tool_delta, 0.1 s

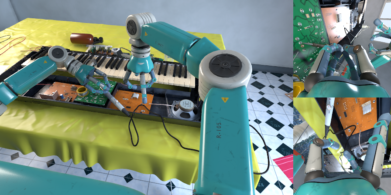R -17 414 518, -2 99 -12, 98 4 17, 18, tips 0 -18 112, 93 0 112, 0 14 111, -96 0 108. L -154 470 587, 83 50 -26, 54 -61 57, 8, tips 0 11 123, 11 0 123, 0 -11 124, -11 0 123. Camera 559, 1 66 75, 100 -2 0

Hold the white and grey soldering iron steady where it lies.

R512466518500500489497t500503499i504500496m500497499r500500500 L501499501500500500499t500501500i499500500m500500500r501500500
